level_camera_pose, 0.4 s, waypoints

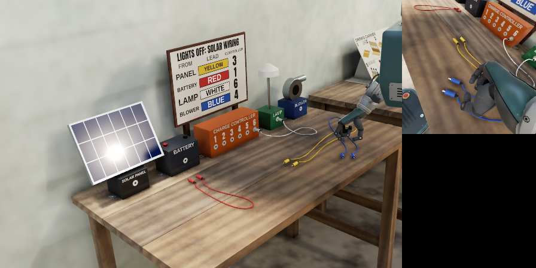R 529 722 1593, -6 94 -33, -98 1 20, 13, tips 17 28 106, 17 67 108, 6 44 74, -10 41 66, -22 39 60. Base. Camera 770, -3 37 93, 100 8 0
R632681648494594467402501520013t500500500i500500500m500500500r500500500l500500500 B500500500

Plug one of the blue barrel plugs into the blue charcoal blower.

R637682646494594467402500517012t500499500i500501499m500499499r500501499
